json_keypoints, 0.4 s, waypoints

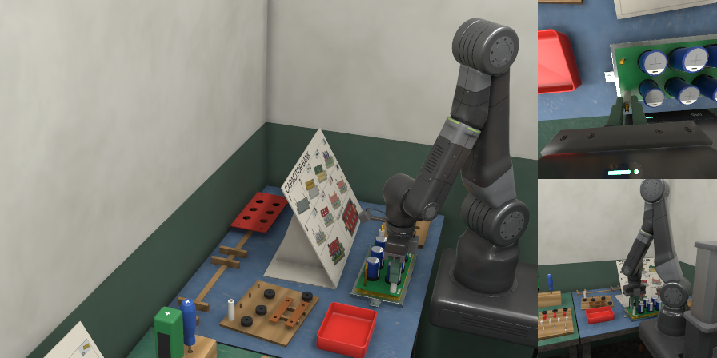R 264 113 853, 0 0 -100, 0 -100 0, 13. Base. Camera 108 1512 1766, 29 -85 -43, -94 -33 2
{"arm": {"points": [263.8, 112.6, 972.8, 263.6, 129.3, 852.8, 263.6, 95.8, 852.8]}, "base": [0.0, 0.0, 0.000]}

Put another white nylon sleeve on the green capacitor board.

{"arm": {"points": [263.3, 112.6, 971.9, 263.8, 137.2, 852.0, 263.8, 88.7, 851.9]}, "base": [0.7, -0.6, 0.000]}
